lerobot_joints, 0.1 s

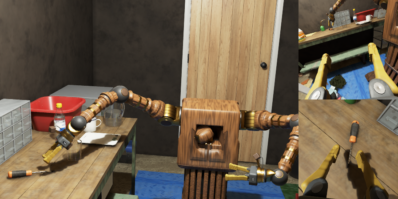R joints 139 46 -6 61 110 33 64, 541 -736 847, 40 -59 -70, -87 -49 -8, 45. L joints 113 35 33 90 38 -70 49, 457 91 815, -21 -98 -7, -98 21 4, 100. Torso joints 168. Camera 2018 -68 1522, -96 -13 -24, -14 99 3
{"right_j1.pos": 138.6, "right_j2.pos": 45.7, "right_j3.pos": -5.8, "right_j4.pos": 60.7, "right_j5.pos": 109.6, "right_j6.pos": 32.7, "right_j7.pos": 64.1, "right_grip.pos": 45, "left_j1.pos": 113.1, "left_j2.pos": 34.8, "left_j3.pos": 32.7, "left_j4.pos": 89.9, "left_j5.pos": 37.9, "left_j6.pos": -69.6, "left_j7.pos": 49.3, "left_grip.pos": 100, "t1.pos": 167.9}

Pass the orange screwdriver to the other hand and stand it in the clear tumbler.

{"right_j1.pos": 130.8, "right_j2.pos": 42.8, "right_j3.pos": -12.3, "right_j4.pos": 56.5, "right_j5.pos": 101.9, "right_j6.pos": 21.8, "right_j7.pos": 77.9, "right_grip.pos": 45, "left_j1.pos": 113.0, "left_j2.pos": 34.8, "left_j3.pos": 32.7, "left_j4.pos": 89.8, "left_j5.pos": 37.9, "left_j6.pos": -69.7, "left_j7.pos": 49.3, "left_grip.pos": 100, "t1.pos": 167.9}
